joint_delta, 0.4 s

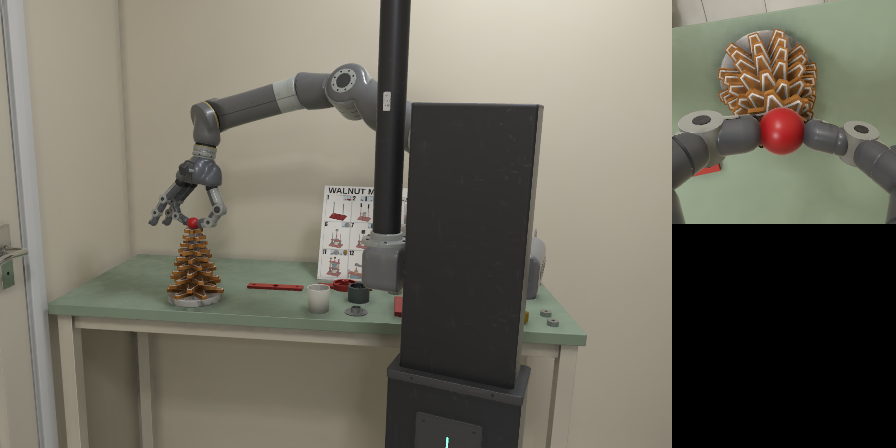R joints -67 59 32 52 -40 83 -31, 123 743 199, -19 9 -98, -11 99 11, 25, tips 0 -26 158, 30 94 177, 0 22 160, -30 94 177. Torso joints 837. Base. Camera -1030 -172 491, 90 40 -19, 41 -91 2

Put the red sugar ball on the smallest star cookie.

R499499500498499504498504t500498500i500501500m500502500r500500500 B500500500
